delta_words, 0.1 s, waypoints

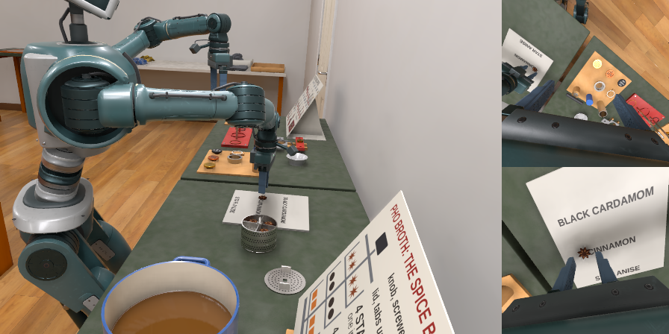R 60 479 1093, -1 100 -1, -21 -1 -98, 38. L -101 221 1298, 0 100 0, -32 0 95, 110. Base. Camera 531, 2 36 93, 100 -4 0

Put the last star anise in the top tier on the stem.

R down 2 away 2 tipaway 0 L near 1 B500500500
